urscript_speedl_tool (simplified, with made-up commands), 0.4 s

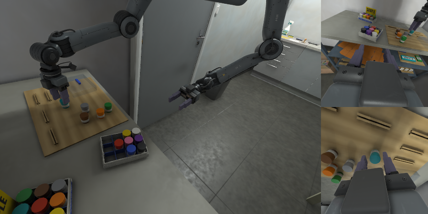R -395 466 550, 0 100 0, -92 0 38, 48. L 135 424 559, -74 21 -64, -66 0 75, 60. Base. Camera 527, 9 63 77, 99 -14 0

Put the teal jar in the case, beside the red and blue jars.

right: speedl(in_tool([0.000, 0.000, 0.020, 0.00, 0.00, 0.00]), a=5)
right: rq_move(234)
left: speedl(in_tool([0.000, 0.000, 0.000, 0.00, 0.00, 0.00]), a=5)
left: rq_move(93)
set_base([0.000, 0.000, 0.000])
